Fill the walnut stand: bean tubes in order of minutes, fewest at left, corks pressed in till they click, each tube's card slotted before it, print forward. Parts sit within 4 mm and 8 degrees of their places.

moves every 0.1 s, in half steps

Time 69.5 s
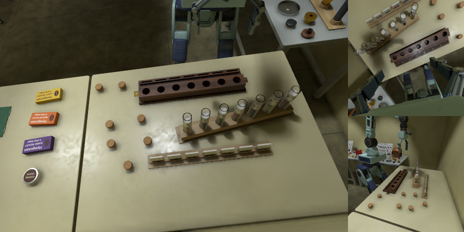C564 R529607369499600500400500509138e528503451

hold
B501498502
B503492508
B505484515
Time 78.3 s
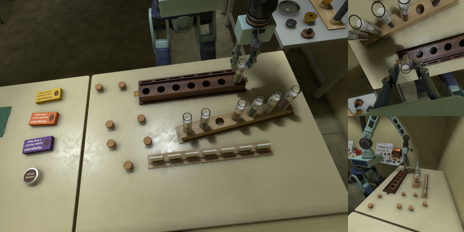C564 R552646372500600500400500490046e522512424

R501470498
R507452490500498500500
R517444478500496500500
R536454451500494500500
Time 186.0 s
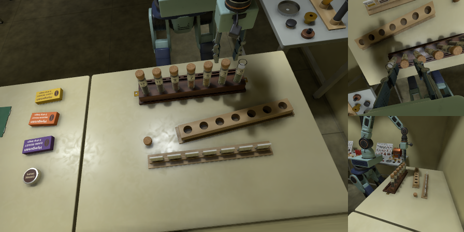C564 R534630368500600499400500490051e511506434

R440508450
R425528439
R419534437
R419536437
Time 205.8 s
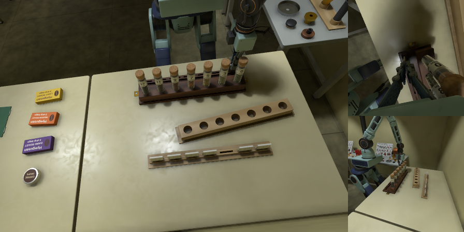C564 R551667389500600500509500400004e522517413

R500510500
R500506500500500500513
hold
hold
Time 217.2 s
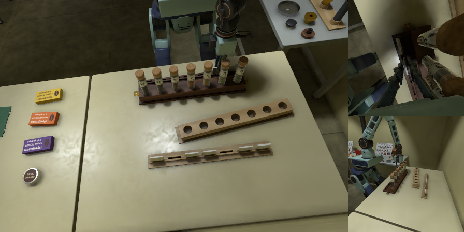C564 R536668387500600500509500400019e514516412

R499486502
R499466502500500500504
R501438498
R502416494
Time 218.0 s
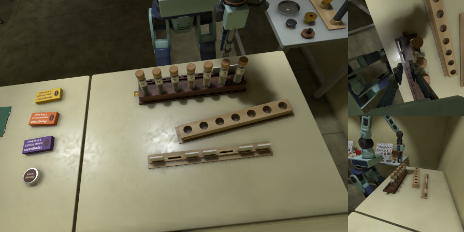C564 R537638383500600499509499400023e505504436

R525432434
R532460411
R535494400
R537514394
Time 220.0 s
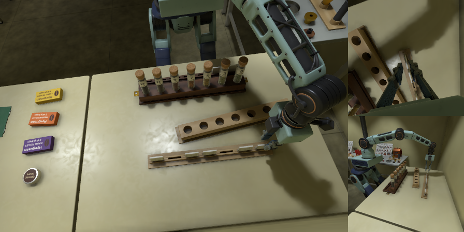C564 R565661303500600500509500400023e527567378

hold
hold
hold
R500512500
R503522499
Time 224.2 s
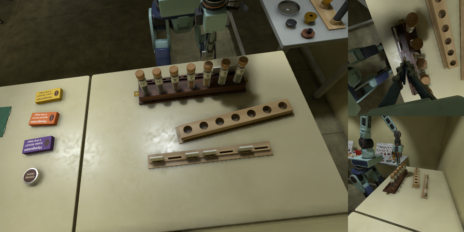C564 R522641382500600500509500400004e501504438

R487600523
R491596514
R496578507
R499554502
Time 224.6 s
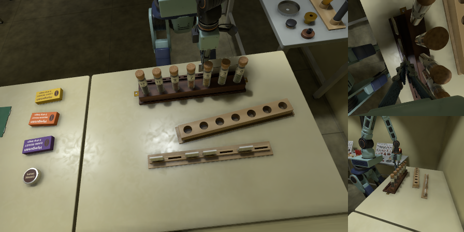C564 R520660385500600501509501400004e502510421

R499532502
R500514500
hold
hold
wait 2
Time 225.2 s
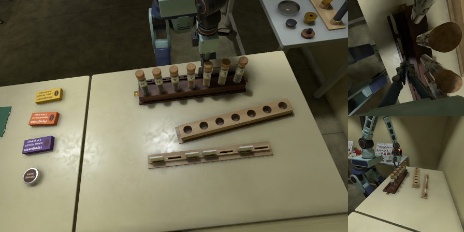C564 R520663385500600500509500400004e503512417

hold
R500502500
R499506502
R499508502
R500508500
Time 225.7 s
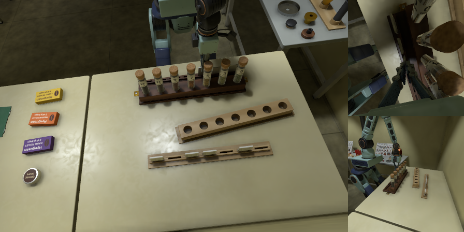C564 R520664386500600500509500400004e504513416

R500506500
R500506500
R500508500
R500506500
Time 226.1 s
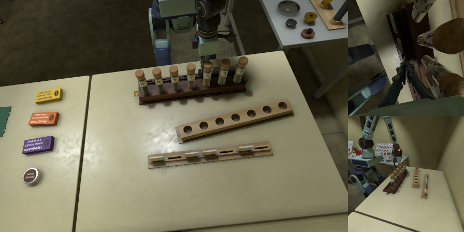C564 R520666386500600500509500400004e504514414

R500504500
hold
R500500500
hold
R500500500
R500504500
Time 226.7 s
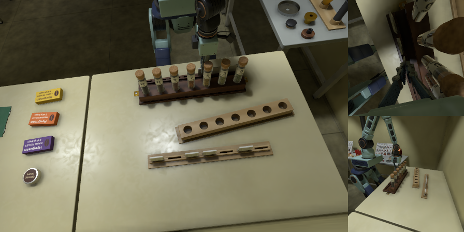C564 R520666386500600500509500400004e505514414

R500508500
R500510500
R500506500500500500513
hold
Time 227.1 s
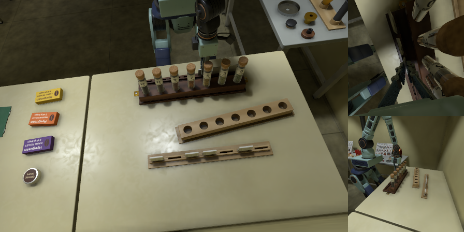C564 R520668386500600500510500400013e505515412

R500502500
R500502500
hold
hold
R500486500
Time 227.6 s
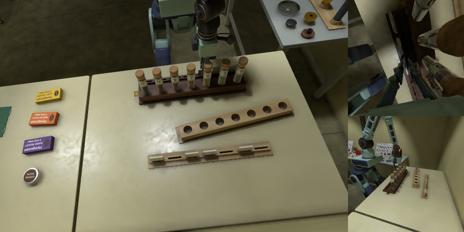C564 R520668386500600500510500400019e505515412

R500466500500500500504
R498438499
R497414497
R496400492
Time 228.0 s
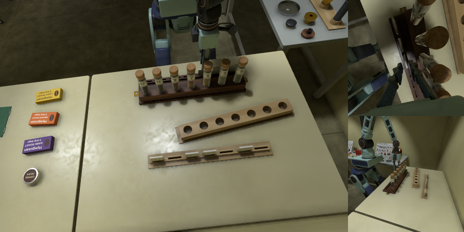C564 R520658385500600500509500400023e501509424

R494392486
R487396473
R479404458
R468432434
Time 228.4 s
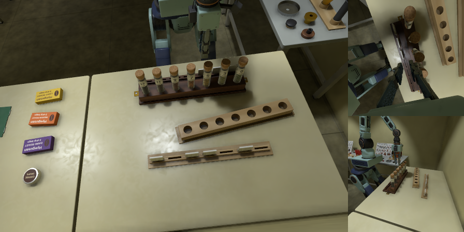C564 R517633379500600499509499400023e500503442

R458458414
R451486401
R449504400
R449516400
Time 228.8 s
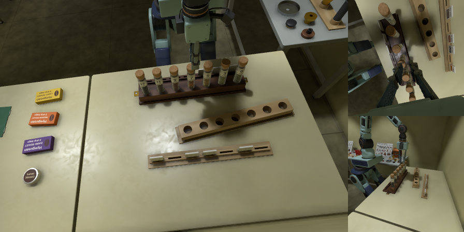C564 R508628362500600501509501400023e495506430

R449524400
R452532406
R452538406
R453540408
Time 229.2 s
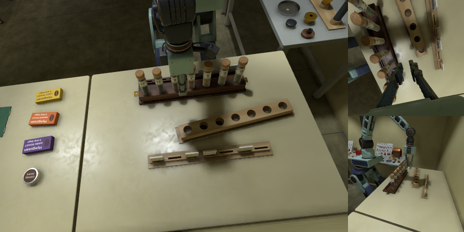C564 R497634342500600501509501400023e489516412

R451542407
R451544407
R452544406
R452544406
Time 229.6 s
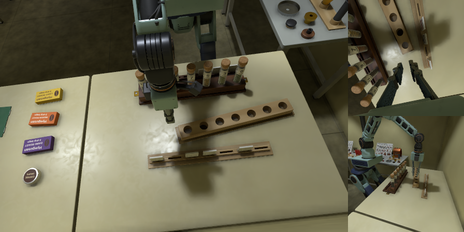C564 R485644319500600501509501400023e483532395

R455542409
R457542409
R458544414
R468546434
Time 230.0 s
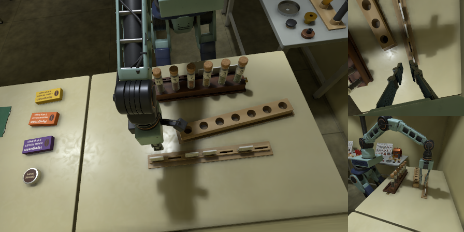C564 R476653300500600502509502400023e480553382

R480544456
R491532476
R497518491
R499508496
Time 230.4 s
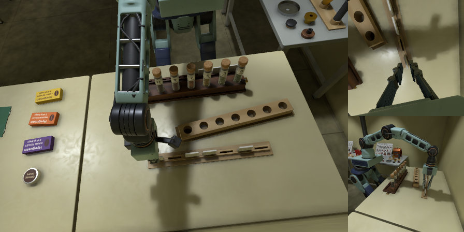C564 R473660294500600501509501400023e480564378

hold
hold
hold
hold
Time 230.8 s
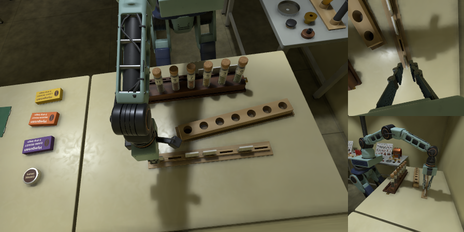C564 R473661294500600500509500400023e481564378

R499510502
R497522501
R497534501
R500538500
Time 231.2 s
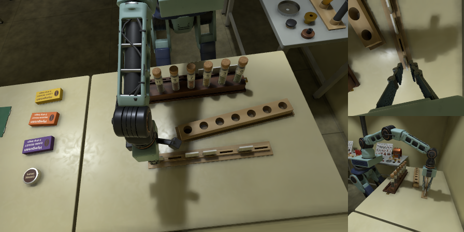C564 R472665294500600500509500400023e480566377

R500530500
R500520500
hold
R500502500
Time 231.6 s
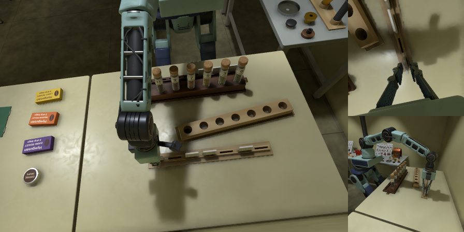C564 R472670294500600500509500400023e480569376

hold
R500500500500500500477
hold
hold
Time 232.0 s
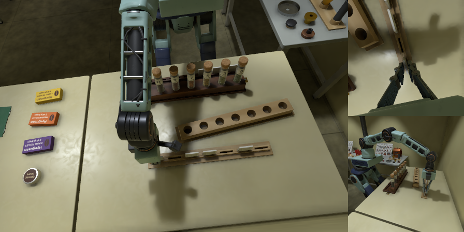C564 R472670294500600500509500400014e480569376

hold
hold
hold
hold
hold
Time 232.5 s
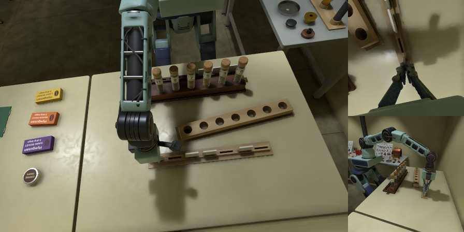C564 R472670294500600500509500400004e480569376

R500486500
R501468503
R508446521
R515434545
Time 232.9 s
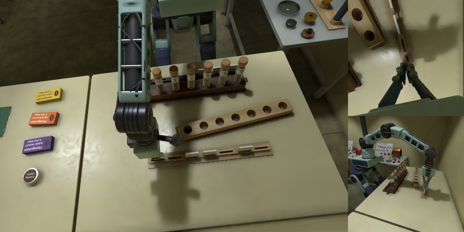C564 R474662297499600500509500400004e480562378

R523432568
R530442587
R532448594
R532448594
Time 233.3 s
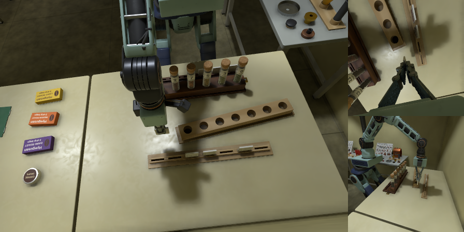C564 R479650313499600499509499400004e481538391

R534448594
R534450592
R534448594
R532450592
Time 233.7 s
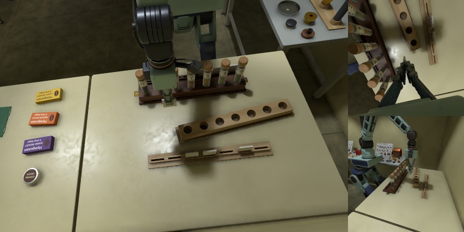C564 R487637336499600499509499400004e484520408

R534450592
R536450595
R535454597
R535462597
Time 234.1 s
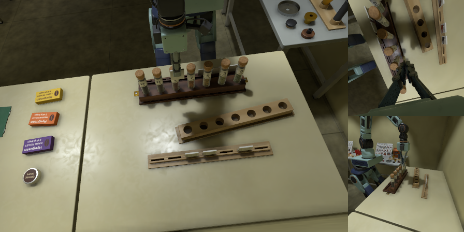C564 R495627356499600499509499400004e491508427

R536478599
R536498599
R533534588
R526568571
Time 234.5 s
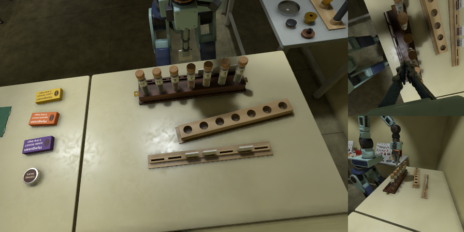C564 R502630376499600499509500400004e497502443

R518590550
R512600535
R508602521
R505596512
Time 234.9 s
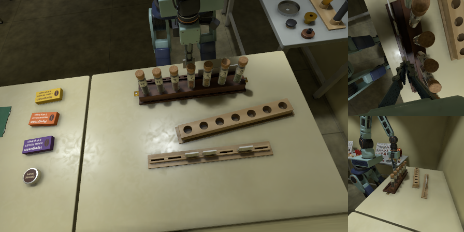C564 R504649383500600501509501400004e495506431

R502578507
R501554503
R499532502
R500514500
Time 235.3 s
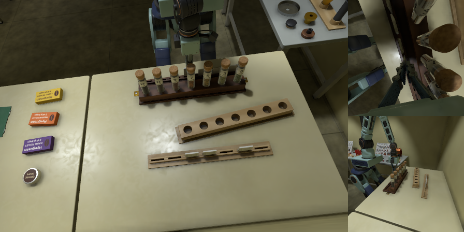C564 R505663384500600500510500400004e494512418

hold
R500500500
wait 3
R501504498
R499508497
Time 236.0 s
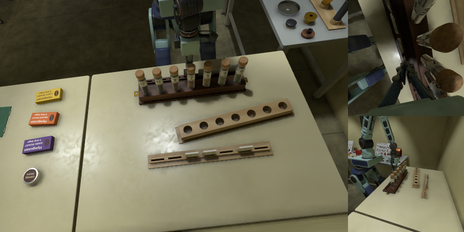C564 R505663384500600500510500400004e495512417

R498508499
R500508500
R500508500
R500508500
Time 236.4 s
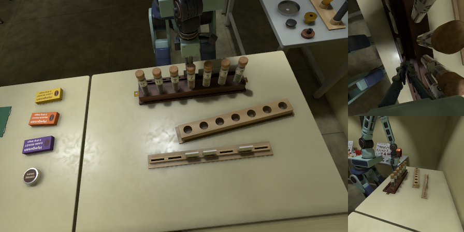C564 R505665384500600500510500400004e495513415

R500506500
R500504500
hold
R500502500
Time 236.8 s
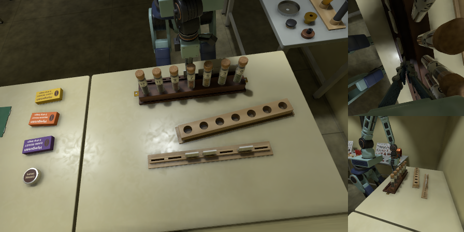C564 R505666384500600500510500400004e495514414

hold
hold
R500504500
R500508500
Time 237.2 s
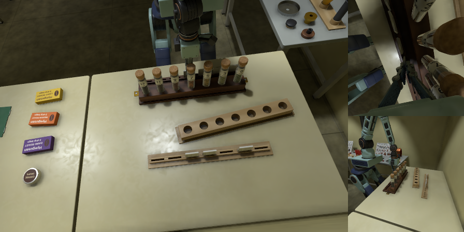C564 R505667384500600500510500400004e495514414

R500510500
R500506500500500500513
hold
hold
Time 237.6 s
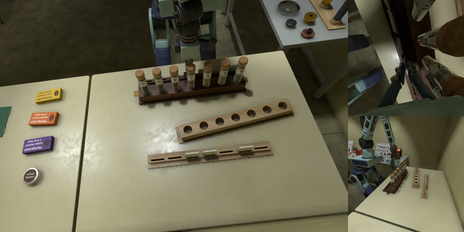C564 R505668384500600500510500400015e496515413

hold
hold
hold
R500486500
R500468500500500500504
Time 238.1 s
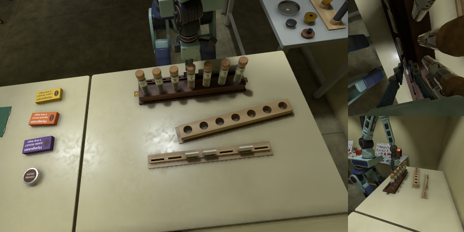C564 R505667384500600500510500400019e495514414

R501440498
R501416496
R502400492
R503396484
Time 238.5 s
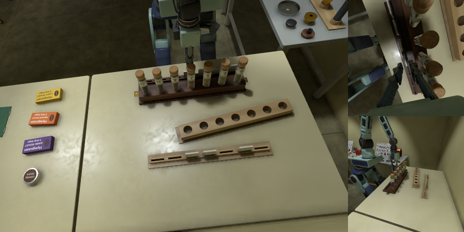C564 R505650383500600500509500400023e494506430

R507396471
R509402457
R513428431
R516460409
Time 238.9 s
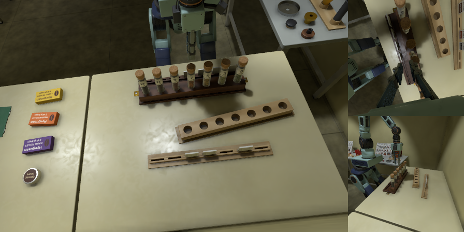C564 R506631376500600499509500400023e497503440

R517490392
R517510390
R519526393
R519536397
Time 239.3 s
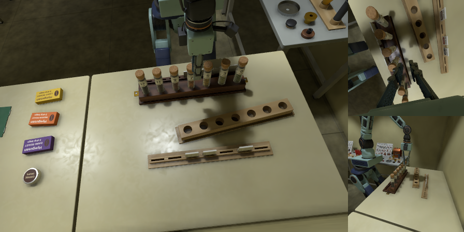C564 R510630353500600501509501400023e493511420

R517544397
R517546398
R518548401
R516550400
